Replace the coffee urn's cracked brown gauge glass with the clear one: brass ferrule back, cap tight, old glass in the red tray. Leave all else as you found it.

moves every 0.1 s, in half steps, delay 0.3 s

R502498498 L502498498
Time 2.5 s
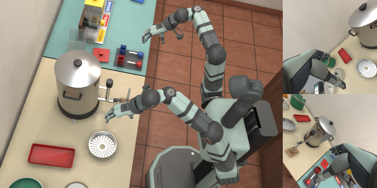C557 R561798514500600500400500494081t513490603i518589604m503590605r489590602e622758468 L522793402501600500600499506081t513510603i518411604m503411605r489410602e611768380

hold
Ri501500500r500491501
Rm501500500r500464495 L504500496
Ri502500500m502500500r502447472
Rr502458456
Rr502483465
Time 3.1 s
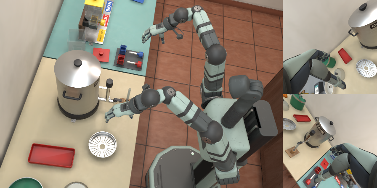C557 R561798514500600500400500494081t513490603i518589604m503590605r489583603e622758468 L522793402501600500600499506081t513510603i518411604m503411605r489410602e610769380

Rr501497483
Rr500499494
Rr500500495
hold
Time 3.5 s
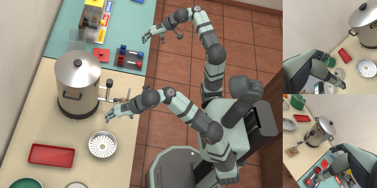C557 R561798514500600500400500494081t513490603i520589604m505590605r491534561e622758468 L522793402501600500600499506081t513510603i518411604m503411605r489410602e610768380

Li501500500r500509501
Lm501500500r500536496
Li502500500m502500500r502553473
Lr502542457
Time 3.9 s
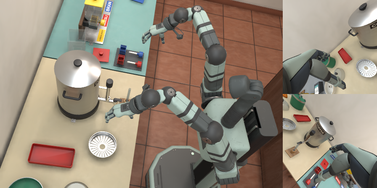C557 R561798514500600500400500494081t513489603i520589604m505590605r491534556e622758468 L522793402501600500600499506081t513510603i518411604m503411605r489410602e610768380

Lr502519463
hold
hold
Lr500499496
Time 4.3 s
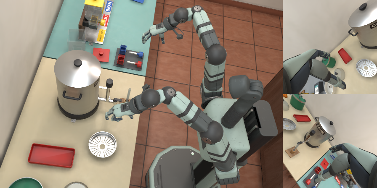C557 R561798514500600500400500494081t513489603i520589604m505590605r492534555e622758468 L522793402501600500600499506081t513510603i520411604m505411605r491466569e610768380

B504498495
B514493481
B527487465
B538482451
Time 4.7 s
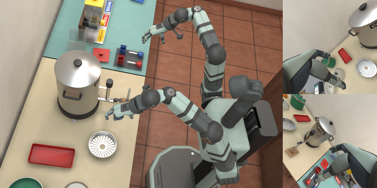C557 R561798514500600500400500495081t513489603i520589604m505590605r492534555e622758468 L522793402501600500600499506081t513511603i520411604m505411605r491466557e610768380

B544478444
B543478444
B538481451
B527487464
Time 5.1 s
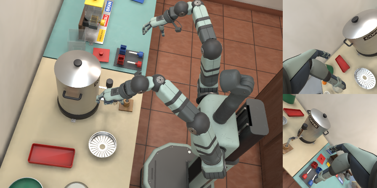C557 R561798530500600500400500506081t513489603i520589604m505590605r492534555e617758477 L509793423500600500600500494081t513511603i520411604m505411605r491466556e596769390

B514493481
hold
hold
hold
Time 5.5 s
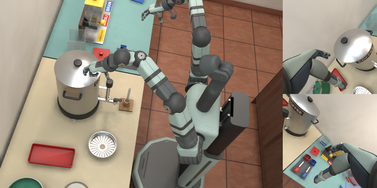C557 R561799551500600499402500519081t513489603i520589604m505590605r492534555e610758490 L495793453501600499598499481081t513511603i520411604m505411605r491466556e577768407

hold
hold
hold
hold
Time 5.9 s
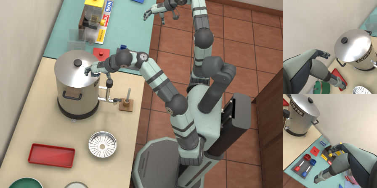C557 R563798549500600500402500519081t513489603i520589604m505590605r492534555e610758491 L497792450500600500598500481081t513511603i520411604m505411605r491466556e576768408

hold
hold
hold
R498500500
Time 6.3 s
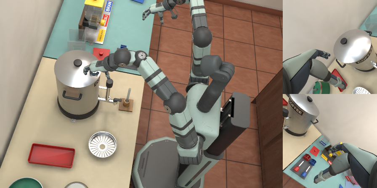C557 R562798550500600500402500519081t513489603i520589604m505590605r492534555e609758491 L496793451501600500598499481081t513511603i520411604m505411605r491466556e576768409

R494502500
R488506497500502500500
R480512497498502498500e494502504
R470518498498504498500e498502506
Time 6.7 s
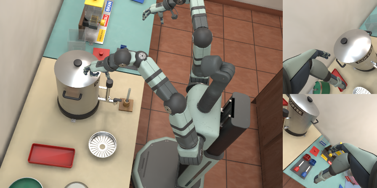C557 R561798550500600500402500519081t513489603i520589604m505590605r492534555e609758491 L496793451501600500598499481081t513511603i520411604m505411605r491466556e576768409

R460524498496504498500e494502506
R452530495496506496500e486504505
R446536491496506496500e484506505
R443542485496506496500e484506505
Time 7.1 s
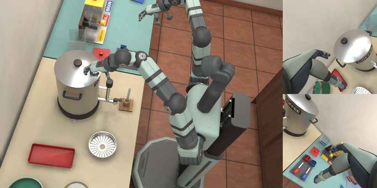C557 R556802550501600498402502522081t513489603i520589604m505590605r492534555e608759492 L496793451501600500598499481081t513511603i520411604m505411605r491466556e576768409

R439546479496508494500e484506505
R437550471496508492500e482506505
R438554463497508490500e480508505
R440558455497510490500e480508505
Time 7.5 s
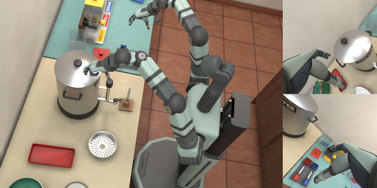C557 R543811549505600495404507526081t513489603i520589604m505590605r492534555e605759493 L496793451501600500598499481081t513511603i520411604m505411605r491466556e576768409

R443558447497510490500e480508505
R449556439499510490500e480508505
R453552433499512490500e482508503
R458546432500514492500e482510503
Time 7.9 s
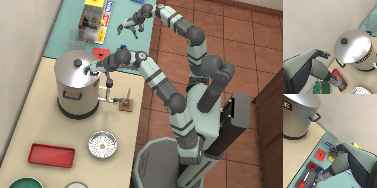C557 R530823540513599490407515532081t513489603i520589604m505590605r492534555e602761494 L496793451501600500598499481081t513511603i520411604m505411605r491466556e576768408

R459536434504516496500e482508503
R465524438506518500500e484508503
R471514444506522504500e486508505
R477506449508522506500e488508505
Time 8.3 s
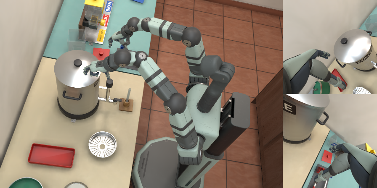C557 R519835526519597488411522540081t513489603i520589604m505590605r492534555e598762494 L496793451501600500598499481081t513511603i520411604m505411605r491466556e576768409

R482496455508522508500e488506505
R488490459508522508500e488506505
R494486462510522509500e488506503
R502484466510520509500e490506501
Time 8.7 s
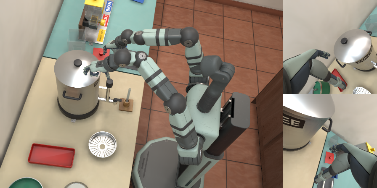C557 R513838514515598491418517555081t513489603i520589604m505590605r492534555e596764495 L496793451501600500598499481081t513511603i520411604m505411605r491466556e576768409

R506482470508518508500e492506504
R509480474506516506500e492504504
R511480477506514506500e492504502
R513482481506512506500e494504502
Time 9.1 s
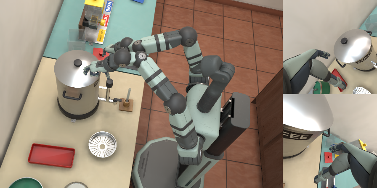C557 R511835507507600495427508568081t513489603i520589604m505590605r492534555e594764496 L496793451501600500598499481081t513511603i520411604m505411605r491466556e576768408

R513484485504510504500e494504502
R513486489504508502500e494504500
R510490493502506502500e494502500
R506494494502504502500e494502500
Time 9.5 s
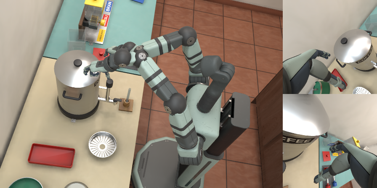C557 R513831503501600499434502575081t513489603i520589604m505590605r492534555e594765497 L496793451501600500598499481081t513511603i520411604m505411605r491466556e576768409

R504496496
hold
hold
hold
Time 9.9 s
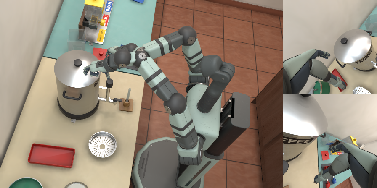C557 R514829501500600500437500578081t513489603i520589604m505590605r492534555e594765498 L496793451501600500598499481081t513511603i520411604m505411605r491466556e576768409

hold
R502498498
R504498496
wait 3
L507508484500506500500t500498501i500505501m500502500
R502496498t500502501i500496501m500498500 L514518469500514500500t500494501i500508501m500506500
R501484488t500505501i500492501m500495500 L523528449500524500500t500491501i500510501m500509500
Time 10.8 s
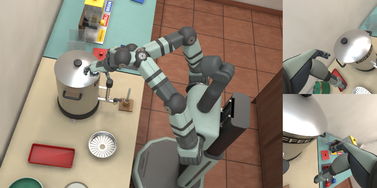C557 R515829501500600500437500578081t513489603i520589604m505590605r492534555e594765497 L496793451501600500598499481081t513511603i520411604m505411605r491466556e576768408

R499468478t500508501i500490501m500492500 L529536435500530500500t500490501i500510500m500510500
R500450466t500509501i500490500m500490500 L534542426502534500500t500490500i500511500m500511500
R498436458t500510500i500490500m500489500 L536544424502538500500t500490500i500511500m500511500
R497426452t500511500i500490500m500489500 L538546426500538500500t500489500i500510500m500511500
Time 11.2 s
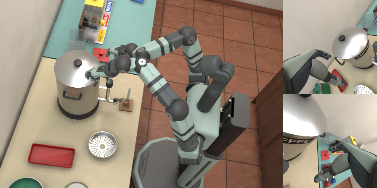C557 R514828501500600500437500578081t513492604i520584605m505587605r492534555e594765497 L498797446501600499596499471074t513505604i520420606m505416605r491466556e577764396

R497424450t500510500i500496500m500490500 L536546426500538500500t500490500i500504500m500505500
R495444442t500504500i500497500m500495500 L534548428500538500500t500496500i500503500m500505500e497534396
R495476436t500504500m500497500 L534548428500538500500t500497500m500504500e487548397
R495528450t500508499i500495499m500496499 L532544432500536498500t500498500i500503500m500502500e485556405
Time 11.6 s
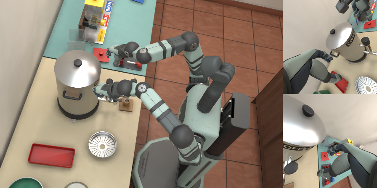C557 R514815492500600500437500578056t513504605i520571606m505574605r492534555e595763486 L505806429500600500584500446048t513492605i520433606m505430605r491466556e579763368

R498570468t499500500i500499500m500499500 L529538437498532498500t501486498i499508499m500506499r500500498e486556421
R501584482t500502500i500499500m500498500 L522528455498524500500t500498500i500500499m500501500r500500499e489548443
R502576492t500498500i500501500m500501500 L517518473498516500500i500498500e492536464
R502556496498500500500i500501500m500501500 L511508489500508500500r500500501
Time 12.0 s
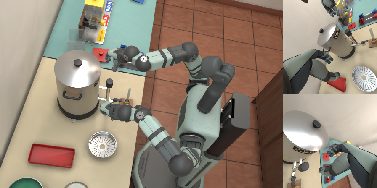C557 R512810479500600501437499578043t513512605i520567605m505568605r492534555e593765475 L513817413500600501566501425038t513487605i520436606m505435605r491466556e578772345

R502538498 L506500496500502500500
R504518500 L504498500
Lt500501500
hold
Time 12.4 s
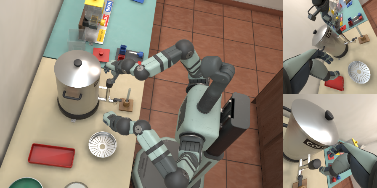C557 R512826476500600500437500578043t513512604i520567605m505567605r492534555e589767479 L516822406500600501555501417034t513484605i520437605m505437605r491466555e577780336

R502498502 L502498502
hold
hold
hold
hold
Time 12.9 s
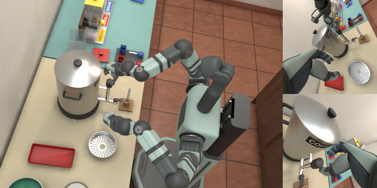C557 R512829476500600500437500578044t513511604i520568605m505568605r492534555e589767480 L516822406500600500555500417036t513485605i520437605m505436605r491466556e577780336

hold
R504500504 L506496502
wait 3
R504512502t500502500i500498500m500499500
R506528502t500504500
